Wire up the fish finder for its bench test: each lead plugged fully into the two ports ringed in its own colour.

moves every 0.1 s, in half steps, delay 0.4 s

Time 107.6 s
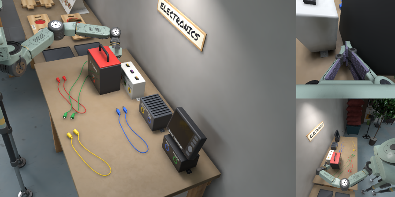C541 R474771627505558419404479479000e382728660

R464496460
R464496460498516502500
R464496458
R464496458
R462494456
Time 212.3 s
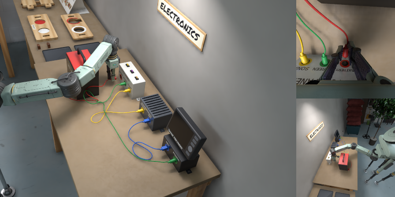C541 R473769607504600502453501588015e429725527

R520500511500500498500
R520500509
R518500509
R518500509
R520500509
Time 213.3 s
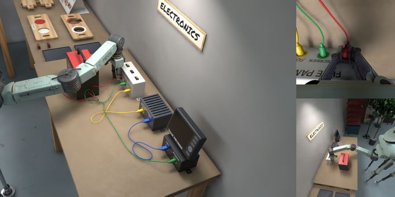C541 R480769610504600502451500587015e428725536

hold
R508500504502500496500
R500498500500500500511
R498498498
hold
hold
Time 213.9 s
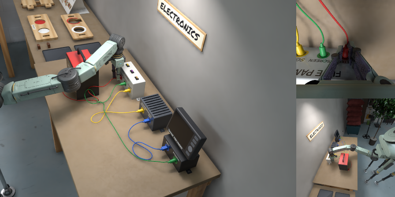C541 R480769610503600502451500587015e428725537

hold
hold
R500500500
hold
R498496500
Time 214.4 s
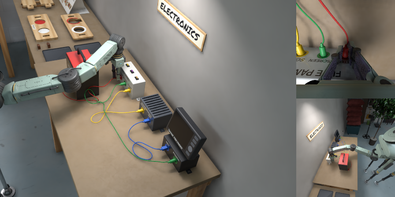C541 R480769610503600502451500587015e428725536

R494470496502500498500
R492442490504502494474
R493426470504512496500
R498430446502524500500
R508442418502538502500
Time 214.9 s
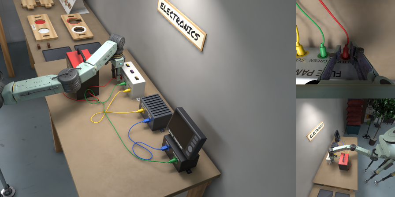C541 R480769610503600502451500587026e428725536

R513454396502550502500
R516460379504558502500
R510460374506562504500
R490466375506564504500
R465472380506564502500e474496375
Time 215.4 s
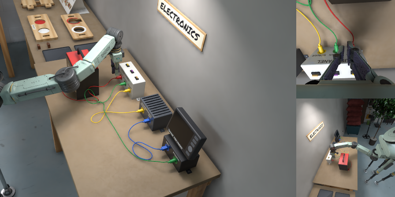C541 R479753600506600504465499594003e428717526

R435482391508560500500
R408494408510554500500
R389506427510548500500
R379512442508542500500
R374514454508536500500
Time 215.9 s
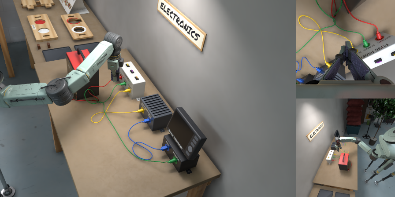C541 R479744569506600506519493598000e424713497

R372518462510536500500
R371524476510536498500
R368532494510538496500
R381538525510536494500
R393546555510534492500
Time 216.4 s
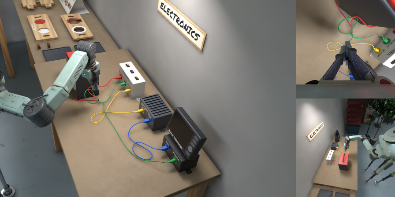C541 R452744550512599510556485581000e410715465

R414552586510528492500
R433554605508522492500e562466585
R455552618508516492500e585482616
R468550623508514492500e598510637
R479540605506510492500e576512626
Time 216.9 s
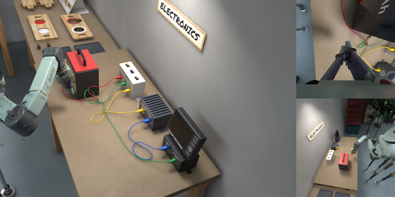C541 R421753551522597514578474557000e400713454

R484530581504506494500
R492514546
R497504520
hold
hold
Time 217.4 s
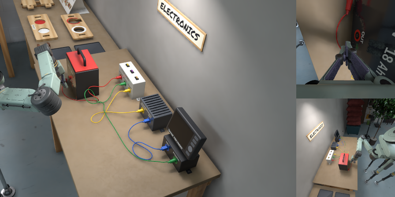C541 R409765578531594515584466542000e418709482

R510520504
R518540509
R524550511
R526540511502500500500
R524522511
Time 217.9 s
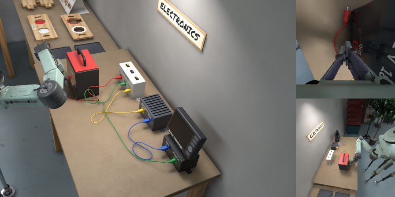C541 R408767584532593516584464541000e420708489

R522508509502500498500
R520500509
R525498513502500496500
R531498515
R535498518
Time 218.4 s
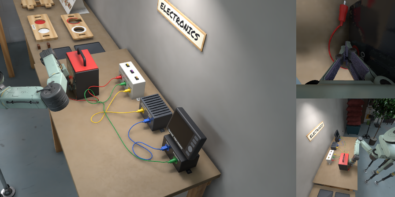C541 R414777586532593516584464541000e423713490

R539496520504498492500
R541498520
R543496520
R545496520
R545496522506500490500
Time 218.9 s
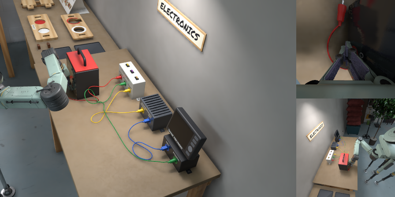C541 R414776586531594515585466541000e423713491

R547498522
R547498522
R549498522
R502506502500500500510
R500506500500500500505
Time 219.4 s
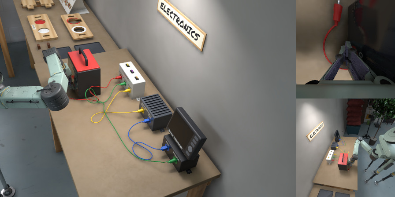C541 R416776587531594515584466541000e423713491

hold
hold
hold
R508496502500500496500
R516494507500500494500
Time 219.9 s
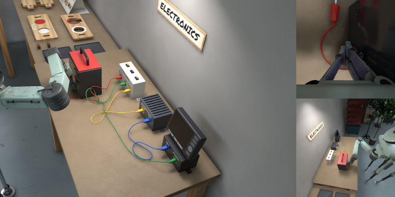C541 R417777588530594515585466541000e423713492

R520492507502500494500
R524490509
R528488511502500494500
R531486513
R535486516504500492500
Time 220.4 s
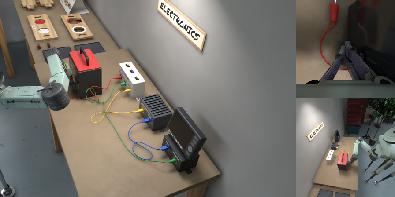C541 R418777588532594515584465542000e423713492

R535488516
R537490516
R537492518
R539496518
R541496518
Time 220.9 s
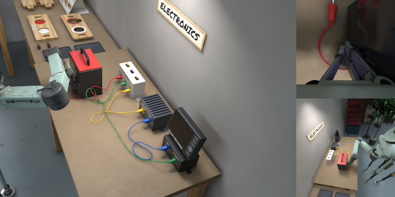C541 R419776589531594515584465542002e423713492

R541498518504502490500
R543498520
R543498520
R545498520
R545500520
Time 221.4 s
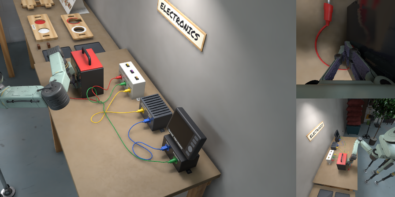C541 R420775589531594515584466542002e423713493

R547500520
R547500520
R547500520
R549500520506502490506
R549502520
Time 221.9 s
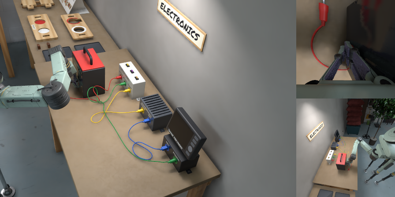C541 R422774591531594515584465542002e423713494

R502504502500500500510
R500504500500500502503
hold
hold
R502502500500500498500
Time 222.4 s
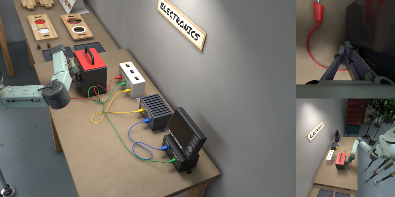C541 R424774592531594515584465542003e424713494

R502500502500500498495
R506498502
R510496504
R518494509502500498500
R522492511502500496500
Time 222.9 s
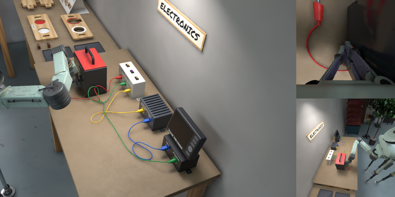C541 R424775591530594515584466542003e424713494

R525490513
R529490513
R531490515504500492500
R531492515
R531492515
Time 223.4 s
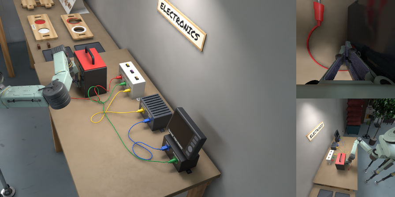C541 R424775591529595514585468543000e424713494

R531492515
R531494515
R533494516
R533494516
R533496516
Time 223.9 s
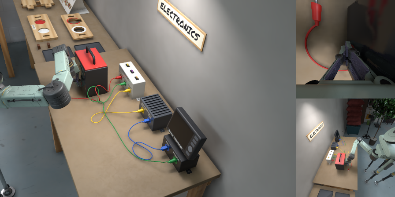C541 R426774592529595514585468543000e424713495

R533496516
R533496516
R531496513
R531496513
R531496513
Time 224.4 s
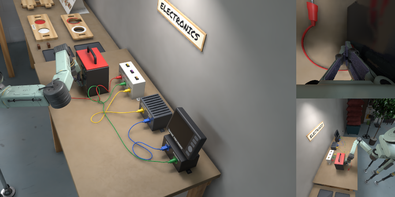C541 R427774593529595514584468543000e424713496

R533496514
R533496514
R533498514504500490500
R533498514
R533498514
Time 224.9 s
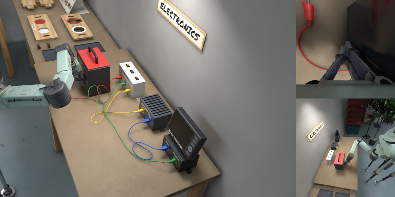C541 R429773594529595514584468543000e424713496

R531498513
R533498514
R533498514
R533498514
R531498513
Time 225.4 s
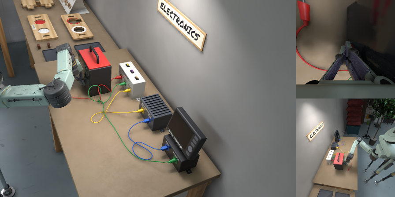C541 R430773595530594514584467543000e424713496

R531498513
R533498514
R533498514
R533498514
R531498513
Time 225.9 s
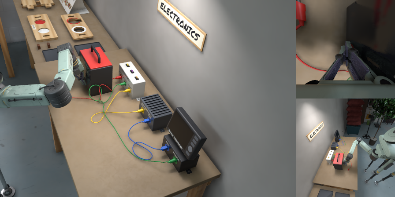C541 R432773595530594514584467543000e425713497

R531498513
R531498513504502492500
R533498516
R535498516
R535498516
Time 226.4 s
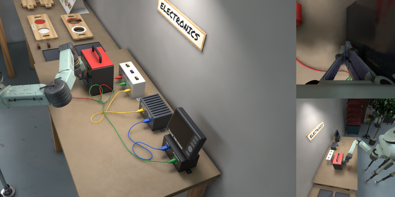C541 R434773596530594514584467543000e425713498

R535498514
R535498514
R535498514
R535498514
R535498514
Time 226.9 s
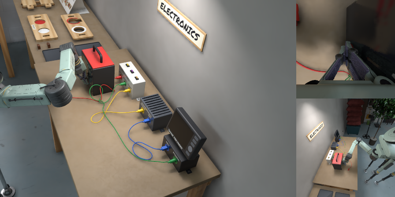C541 R435772597530594514584467543000e425713498

R533498514
hold
hold
hold
R502492498502500498500
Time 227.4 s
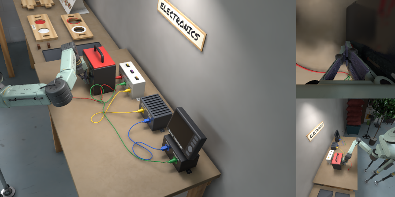C541 R436772598530594514584467543000e425714499

R475484485500500504500
R439476471496492510500
R416474464491480514540
R429478475487458511540
R450482490486434507540
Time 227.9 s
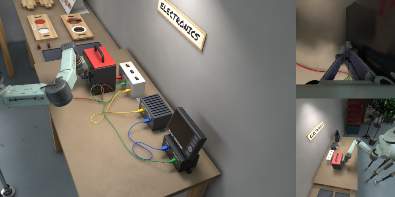C541 R437772597530594514584467543000e425713499

R468484503486414503540
R474484507486404499540
R476486509486400495500
R476490509488400493500
R476494509490400492500
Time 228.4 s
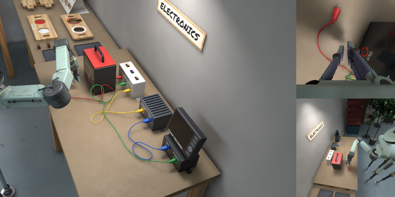C541 R421766592518598513566479572014e424712494

R478496507492400492500
R476500509492396490500
R478502509495400488500
R476502509499398486500
R478502507501398486500
